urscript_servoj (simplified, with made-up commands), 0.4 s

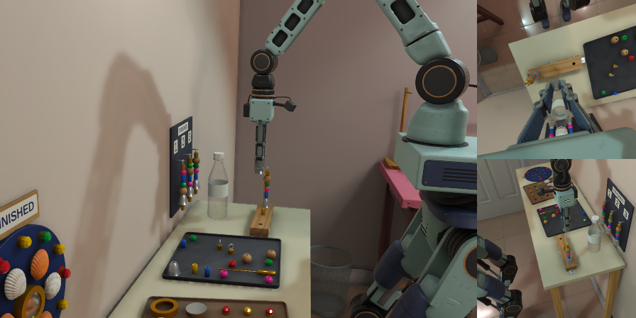R joints 23 32 10 113 -9 36 -7, 463 -114 183, 0 0 -100, 0 100 0, 20. Torso joints 390. Base. Camera 341 1151 499, 14 -96 -24, -99 -15 4
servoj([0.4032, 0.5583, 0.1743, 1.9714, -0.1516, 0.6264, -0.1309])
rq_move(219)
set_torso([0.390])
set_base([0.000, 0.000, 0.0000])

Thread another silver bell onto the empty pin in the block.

servoj([0.4071, 0.5516, 0.1724, 1.9965, -0.1522, 0.6075, -0.1324])
rq_move(255)
set_base([0.000, 0.000, 0.0001])
